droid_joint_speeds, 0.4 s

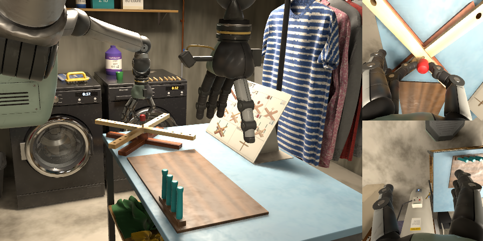R joints -14 133 24 125 -67 36 57, 415 -336 379, 0 0 -100, 0 100 0, 126, tips 0 -75 145, 23 74 147, 0 74 147, -23 74 147. L joints 95 63 -119 62 -68 14 -89, 522 601 116, 1 -1 -100, 100 1 1, 18, tips 0 19 144, 23 -81 144, 0 -16 146, -23 -78 145. Torso joints 799. Base. Camera 82 -922 580, 36 89 -29, 93 -37 2

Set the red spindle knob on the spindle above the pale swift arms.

[0.00, 0.00, 0.00, 0.00, 0.00, 0.00, 0.00, 0.00, 0.000, 0.000, 0.000, 0.000, 0.000, 0.000, 0.000, 0.000, 0.000, 0.000, 0.000, 0.000, 0.01, 0.00, 0.00, 0.01, -0.01, 0.00, 0.00, 0.98, 0.000, 0.000, 0.000, 0.000, 0.004, 0.003, 0.000, 0.000, 0.000, 0.000, 0.000, 0.000, 0.000, 0.000, 0.000, 0.000]
